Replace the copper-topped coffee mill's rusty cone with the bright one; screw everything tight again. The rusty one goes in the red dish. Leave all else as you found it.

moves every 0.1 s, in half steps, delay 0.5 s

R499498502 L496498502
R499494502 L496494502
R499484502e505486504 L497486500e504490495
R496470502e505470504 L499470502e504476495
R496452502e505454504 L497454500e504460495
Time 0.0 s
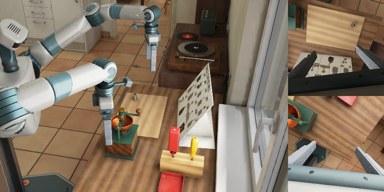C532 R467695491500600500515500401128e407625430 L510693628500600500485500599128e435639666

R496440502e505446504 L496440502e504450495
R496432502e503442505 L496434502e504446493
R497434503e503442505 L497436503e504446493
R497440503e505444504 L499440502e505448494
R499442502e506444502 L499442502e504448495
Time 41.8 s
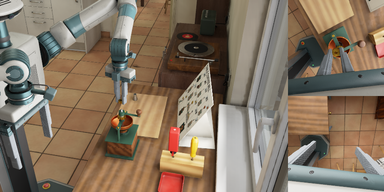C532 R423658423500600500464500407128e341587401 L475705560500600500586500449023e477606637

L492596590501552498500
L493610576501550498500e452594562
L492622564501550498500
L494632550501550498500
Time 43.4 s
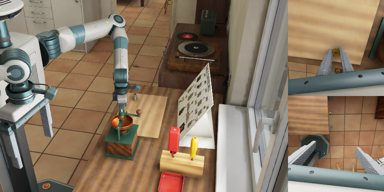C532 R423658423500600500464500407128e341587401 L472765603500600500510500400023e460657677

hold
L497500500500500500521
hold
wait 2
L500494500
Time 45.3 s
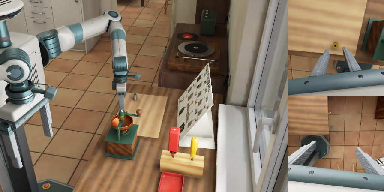C532 R423657424500600500464500407128e341587401 L473744602501600500506500400044e455653682

L505420383500518500500
L505436373499516502500
L506454369499514502500
L506468366499514502500
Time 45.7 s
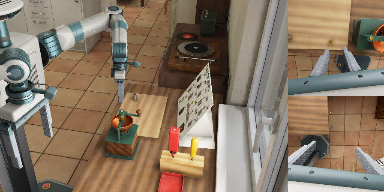C532 R423658424500600500464500407128e341587401 L473723594501600500497500400044e460645677

L505480380500512500500e561466376
L502488405e544476399
L501494440498506499500e525484434
L499496470
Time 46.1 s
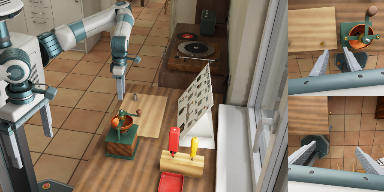C532 R423658423500600500464500407128e341587401 L474709576501600500488500401047e473634660

hold
L498498499
hold
hold
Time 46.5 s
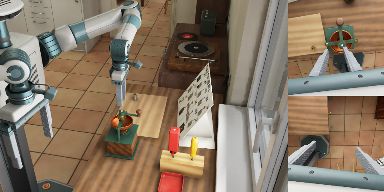C532 R423658423500600500464500407128e341587401 L476705556500600501481501402047e484627640

L500516500
L500534500
L500558500502500501500
L499566502
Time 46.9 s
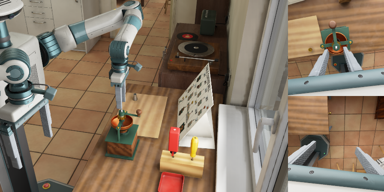C532 R423658423500600500464500407128e340587401 L476705552500600500480500402047e485626636

L497558500
L497540500
L497522500
hold
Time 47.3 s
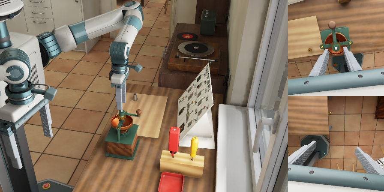C532 R423658423500600500464500407128e340587401 L476707552500600500480500402047e486628636

hold
hold
L499498502500500500469
hold
